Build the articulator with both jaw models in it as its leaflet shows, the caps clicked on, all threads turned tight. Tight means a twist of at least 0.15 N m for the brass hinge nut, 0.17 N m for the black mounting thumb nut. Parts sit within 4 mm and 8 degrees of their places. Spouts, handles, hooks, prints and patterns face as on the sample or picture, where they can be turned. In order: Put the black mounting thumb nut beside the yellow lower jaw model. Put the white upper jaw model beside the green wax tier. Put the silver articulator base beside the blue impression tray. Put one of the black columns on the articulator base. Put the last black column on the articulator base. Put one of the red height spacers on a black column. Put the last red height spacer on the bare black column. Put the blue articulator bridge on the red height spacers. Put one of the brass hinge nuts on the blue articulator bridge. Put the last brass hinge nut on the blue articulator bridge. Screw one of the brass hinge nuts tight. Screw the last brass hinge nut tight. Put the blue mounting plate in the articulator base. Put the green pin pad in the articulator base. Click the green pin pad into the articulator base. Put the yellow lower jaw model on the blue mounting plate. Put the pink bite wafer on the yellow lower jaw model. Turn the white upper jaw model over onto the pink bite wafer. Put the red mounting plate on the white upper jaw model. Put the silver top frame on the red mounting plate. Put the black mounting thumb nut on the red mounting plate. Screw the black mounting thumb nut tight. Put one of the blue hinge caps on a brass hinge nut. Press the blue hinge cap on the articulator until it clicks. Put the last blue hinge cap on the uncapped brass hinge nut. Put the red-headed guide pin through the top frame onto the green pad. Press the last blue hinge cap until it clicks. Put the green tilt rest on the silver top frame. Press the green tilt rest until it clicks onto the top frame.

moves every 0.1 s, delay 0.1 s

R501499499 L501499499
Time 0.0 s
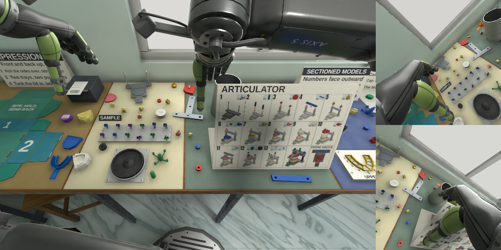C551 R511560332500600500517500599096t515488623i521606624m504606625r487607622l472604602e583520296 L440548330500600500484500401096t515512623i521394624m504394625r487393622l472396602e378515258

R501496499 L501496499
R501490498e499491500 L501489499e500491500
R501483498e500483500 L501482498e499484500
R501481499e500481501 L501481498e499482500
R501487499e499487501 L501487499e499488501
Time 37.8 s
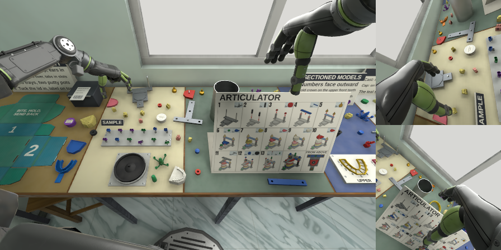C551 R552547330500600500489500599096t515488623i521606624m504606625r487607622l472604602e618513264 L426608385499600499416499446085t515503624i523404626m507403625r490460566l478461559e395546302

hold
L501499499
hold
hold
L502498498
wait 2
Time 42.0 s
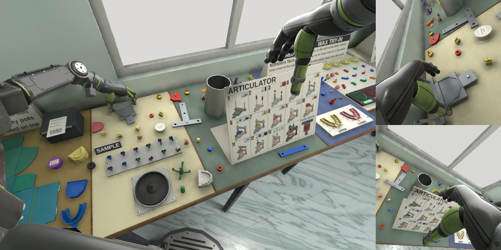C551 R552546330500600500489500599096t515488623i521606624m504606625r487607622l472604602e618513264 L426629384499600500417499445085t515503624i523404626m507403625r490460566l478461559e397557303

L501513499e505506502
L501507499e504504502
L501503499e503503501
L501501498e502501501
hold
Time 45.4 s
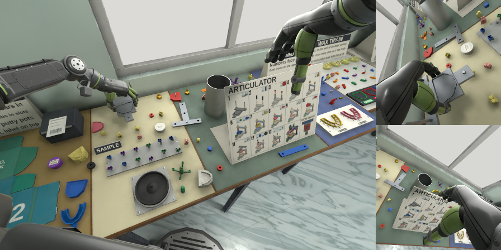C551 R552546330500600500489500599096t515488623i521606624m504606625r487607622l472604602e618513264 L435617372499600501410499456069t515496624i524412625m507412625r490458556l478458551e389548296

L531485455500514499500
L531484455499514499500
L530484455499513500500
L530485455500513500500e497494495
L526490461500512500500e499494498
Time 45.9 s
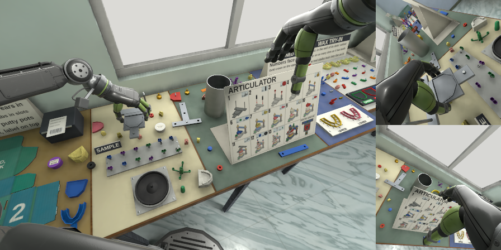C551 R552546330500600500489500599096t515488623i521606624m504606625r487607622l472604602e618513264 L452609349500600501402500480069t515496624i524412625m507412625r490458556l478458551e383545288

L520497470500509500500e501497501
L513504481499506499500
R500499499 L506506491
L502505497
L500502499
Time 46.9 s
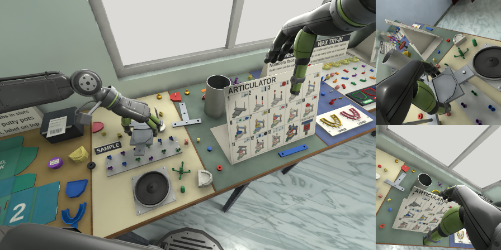C551 R552547330500600500489500599096t515488623i521606624m504606625r487607622l472604602e618513264 L462610335501600501400501495069t515496624i524412625m507412625r490458556l478458551e383545288

B470494535
B457492550
L499495492502500500500 B449490558
B447489559
B453490554
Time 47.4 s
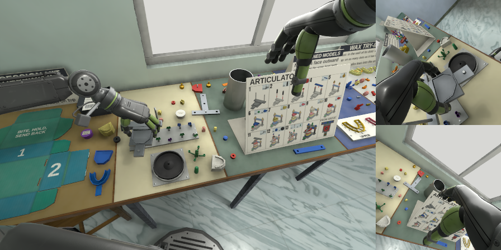C551 R552546329500600500489500599096t515488623i521606624m504606625r487607622l472604602e619513264 L462609335501600502400501495069t515496624i524412625m507412625r490458556l478458551e383545288

B464493542
B479496525
hold
hold
hold
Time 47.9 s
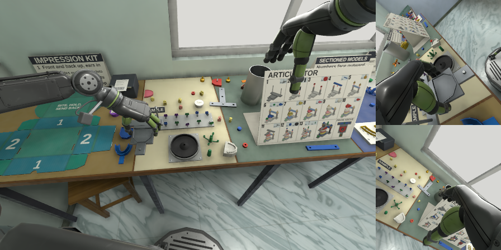C551 R552547331500600500489500599096t515488623i521606624m504606625r487607622l472604602e617513265 L462610336500600501400501495069t516496624i524412625m507412625r490458556l478458551e383545289

hold
hold
hold
hold
L501499500
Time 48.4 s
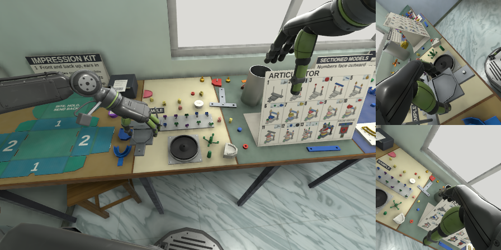C551 R552546330500600500489500599096t515488623i521606624m504606625r487607622l472604602e618513264 L462610335500600502400501495069t516496624i524412625m507412625r490458556l478458551e383545288

hold
hold
L500503498
L500509498
L500517499
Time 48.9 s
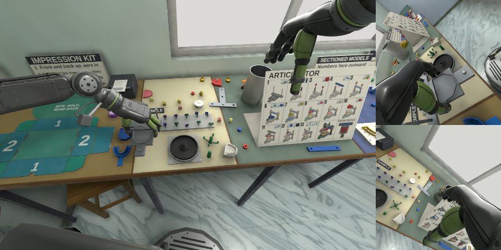C551 R552547330500600500489500599096t515488623i521606624m504606625r487607622l472604602e618513264 L462612335500600501400500495069t516496624i524412625m507412625r490458556l478458551e383546288

L500523500500500501500
L500525500499500501500
L500522500
L500514499
L501506498
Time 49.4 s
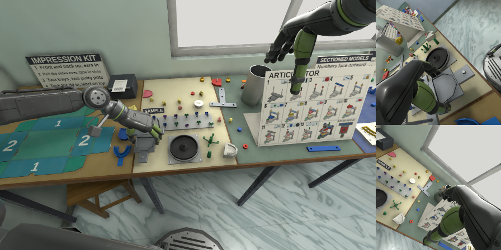C551 R552547330500600500489500599096t515488623i521606624m504606625r487607622l472604602e618513264 L461624335499600500400499495069t516496624i524412625m507412625r490458556l478458551e385550290

hold
L501499499
hold
hold
L500501499
L500505499
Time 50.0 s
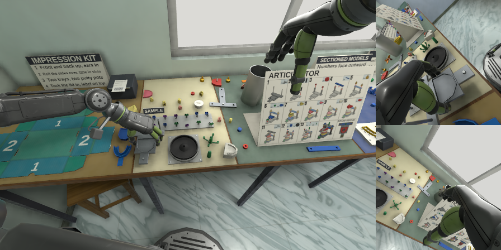C551 R552547330500600500489500599096t515488623i521606624m504606625r487607622l472604602e618513264 L461625336499600500400500495069t516496624i524412625m507412625r490458556l478458551e385550291

L500509498
L500512498
L500510498t499488500m500507500r500499500e503500504
L500507498e502499503
L501504499
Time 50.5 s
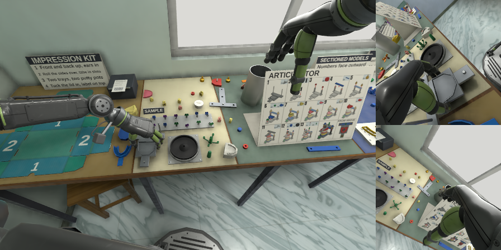C551 R552547330500600500489500599096t515488623i521606624m504606625r487607622l472604602e618513264 L461631335499600500400499495069t515496624i524412625m507412625r490458556l478458551e386551292

L501504499
L500503499
L500503499
L500501499
hold
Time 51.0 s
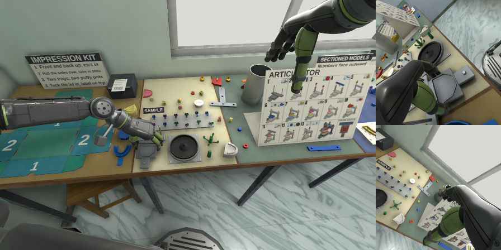C551 R552546330500600500489500599096t515488623i521606624m504606625r487607622l472604602e618513264 L461633335500600500400500495069t515496624i524412625m507412625r490457556l478458551e386551293

Lt501487500i499506500
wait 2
Rr500499500
Ri501500500m501500500r500480501l501492504
Ri502500500m502500500r501448487l503463506
Rr502437457l507439486
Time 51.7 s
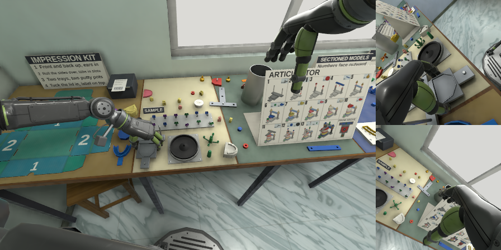C551 R552546330500600500489500599096t515488623i522606624m504606625r487595623l472600605e618513264 L461633335499600500400499495069t515496624i523412625m507412625r490457556l478458551e386551293

Ri502500500r502457447l507445457
Rr502484459l505472453
Rr501498486
Rr500500498l500501493
Rr500500498l500500498 L501500499t501491500i500504500m500505499
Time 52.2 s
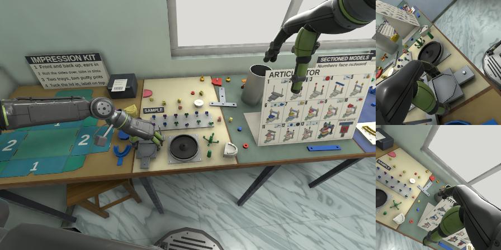C551 R552546330500600500489500599096t515488623i524605624m506606625r490540569l479539562e618513264 L461633335499600500400499495069t515496624i523412625m507412625r490457556l478458551e386551293

Rr500500498l500500498 Lt500497500i500501500m500502500
Rr500500498l500500498 Lt500501500i500499500m500499500
Rr500500498 Lt500503500i500497500m500496500
Lt500503500i500496500m500496500
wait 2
Lm500498500
L500498499
L500494499
L500488499i500499500m500499500r500501501l500501501
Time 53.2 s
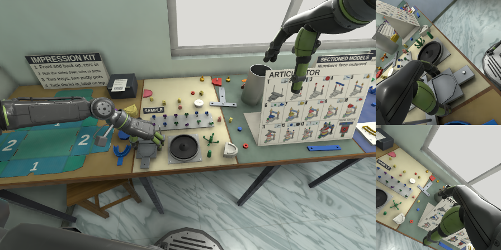C551 R552546330500600500489500599096t515488623i524605624m506606625r490540566l479539560e618513264 L461633335499600500400499495078t515501624i523407625m507407625r490457556l478458551e386551293

L500479500500498500500t500499500r500501502
L500472500500496500500t500492500i500507500m499506500r500502510l501502509
L500469502500491499500t500486500i500513500m499512500
L499470503501487499500t500487500i500513500m500512500r500501507
L498472504501484499500t500488500i500512500m500512500
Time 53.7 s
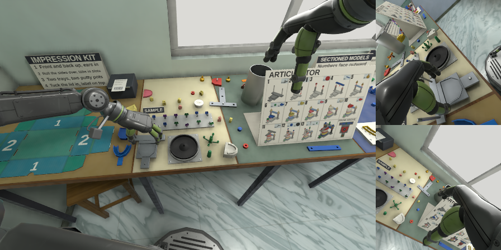C551 R552546330500600500489500599096t515488623i524605624m506606625r490540566l479539560e618513264 L461622336500600500401500487066t515494624i523413625m506412625r490460564l478461558e384548289

L498473504500482499500t500490500i500512500m500512500
L498472505500481499500t500490500i500511500m500512500e493490489
L497472505500481499500t500491500i500505500m500505500e494491490
L498473505500481499500t500498500i500503500m500505500e495492491
L498474505501481499500t500498500e497494493
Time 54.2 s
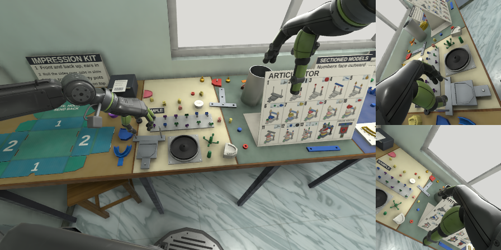C551 R552547331500600500489500599096t515488623i524605624m506606625r490540566l479539560e618513264 L460608339502600502411503455032t515478624i523431625m506430625r490460566l479461560e379544282

L497474507501481499500m500502500
L495476510501481499500t501494499i500504499m500503499r500500498l500500498
L493481515501481499500t500499500i500501500m500501500r501500500l501500500
L493484519501481499500t500495499i500503499m500503499r500500499l500500499
L492485521501481499500t500501501i500498501m500499501r500500501l500500501
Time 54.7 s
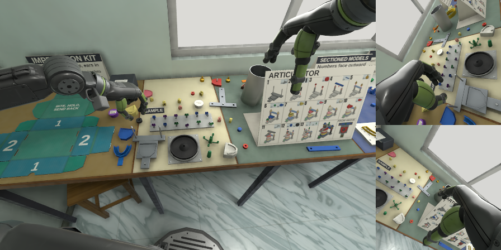C551 R552546331500600500489500599096t515488623i524605624m506606625r490540566l479539560e618513264 L456594346503600505435506424025t515474624i523433625m506433625r490460565l479461559e379541280

L491485520501481499500
L491485520501482499500
L491485520501482500500m500499500
L491486520502481500500
L492485521502481500500e509490512
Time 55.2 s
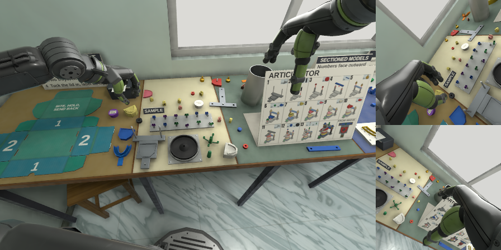C551 R552546330500600500489500599096t515488623i524605624m506606625r490540566l479539560e618513264 L452587357503600507462507408027t515474625i523432626m506432626r490460566l478461560e381539283

L492485521502481500500e510489513
L491485521502481500500e511489513
L491486521501481500500
L491486520501482501500
L492485520502482501500
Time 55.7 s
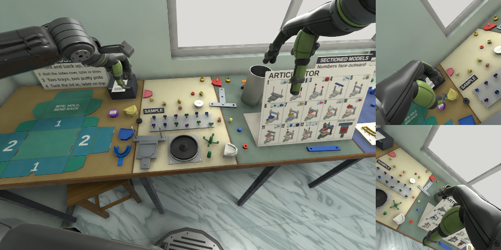C551 R552547330500600500489500599096t515488623i524605624m506606625r490540566l479539560e618513264 L446579370500599510501510401027t515474625i523432626m506432625r490460566l478461560e387533292

L492487519502482500500
L494494515501486500500
L495502511501490501500
L497506505501494501500
L500507500
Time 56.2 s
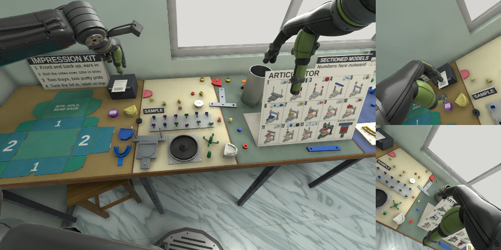C551 R552547330500600500489500599096t515488623i524605624m506606625r490540566l479539560e618513264 L442576379496599512525512404027t515474625i523432626m506432625r490460566l478461560e392531297

L500504499
L500501499
hold
hold
hold
B501498500
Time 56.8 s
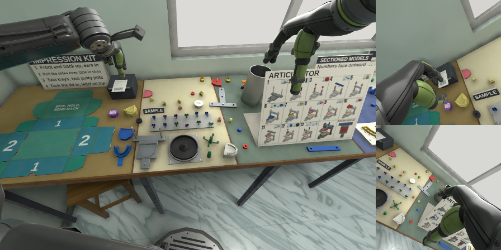C551 R552546330500600500489500599096t515488623i524605624m506606625r490540566l479539560e618513264 L442579379496599512527513405027t515474625i523432626m506432625r490460566l478461560e393531297

B502495500
B503491500
B504488500
B506484500
B508480500
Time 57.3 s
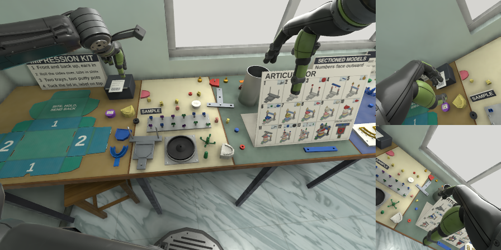C551 R552546330500600500489500599096t515488623i524605624m506606625r490540566l479539560e618513264 L442579379496599512527513405027t515474625i523432626m506432625r490460566l478461560e393531298

B509477500
B510474500
B511470500
B513467500
B514464499
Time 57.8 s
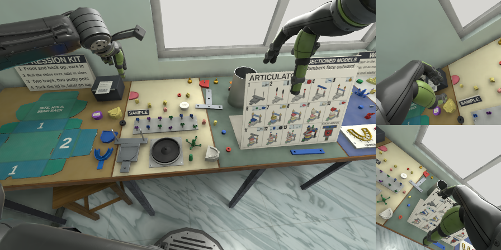C551 R552547330500600500489500599096t515488623i524605624m506606625r490540566l479539560e617513263 L442579379496599512527513405027t515474625i523432626m506432625r490460566l478461560e391531297

B515461499
B516458500
B517456500
B518453500
B519450500
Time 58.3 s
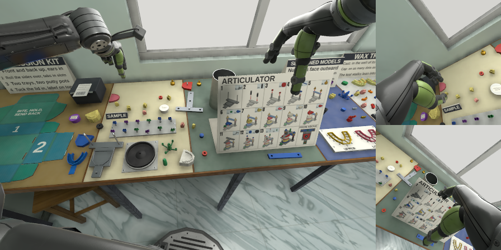C551 R552547330500600500489500599096t515488623i524605624m506606625r490540566l479539560e615513263 L442579379496599512527513405027t515474625i523432626m506432625r490460566l478461560e390531297

B520447500
B521445499
B522443499
B523441500
B524439500
